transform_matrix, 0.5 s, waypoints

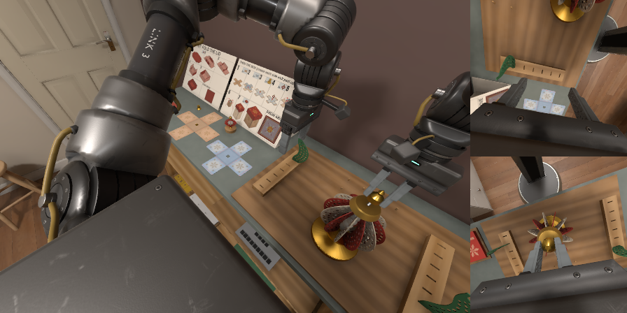R 469 -5 256, -21 3 -98, 13 99 0, 24. L 499 225 243, 0 0 -100, -100 4 0, 82. Base. Camera 105 59 594, 48 50 -72, 72 -69 0
right matrix: -0.970 0.129 -0.208 0.469 0.126 0.992 0.026 -0.005 0.209 -0.001 -0.978 0.256; gripper: 0.024
left matrix: -0.039 -0.999 -0.001 0.499 -0.999 0.039 0.001 0.225 -0.001 0.001 -1.000 0.243; gripper: 0.082
base: 0.000 0.000 0.000

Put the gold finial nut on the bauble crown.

right matrix: -0.970 0.127 -0.207 0.469 0.124 0.992 0.027 -0.006 0.208 0.001 -0.978 0.252; gripper: 0.000
left matrix: -0.039 -0.999 -0.001 0.499 -0.999 0.039 0.003 0.224 -0.003 0.001 -1.000 0.243
